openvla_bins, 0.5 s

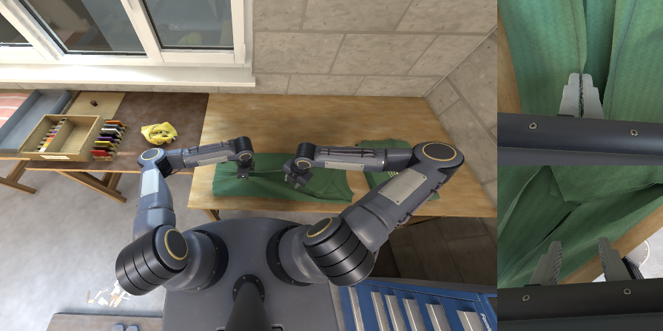R 192 74 801, 0 48 87, 72 60 -33, 42. L -20 46 856, 0 49 87, 8 -87 49, 2. Base. Head -2 61. Camera 1584, 0 -48 -88

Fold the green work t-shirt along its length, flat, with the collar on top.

128 128 128 128 128 128 98 128 132 140 129 128 127 0 128 128 128 128 128
